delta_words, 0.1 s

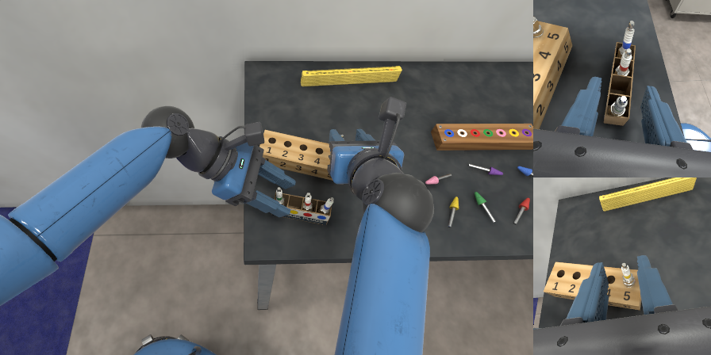R 151 480 345, -3 57 82, 100 0 4, 35. L 44 544 267, 78 60 -16, -20 0 -98, 46. Base. Camera 607, 2 87 49, 100 -3 0

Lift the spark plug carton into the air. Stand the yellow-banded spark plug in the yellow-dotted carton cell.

R down 16 away 14 tipaway 0 L right 12 down 22 near 1 tipaway 0
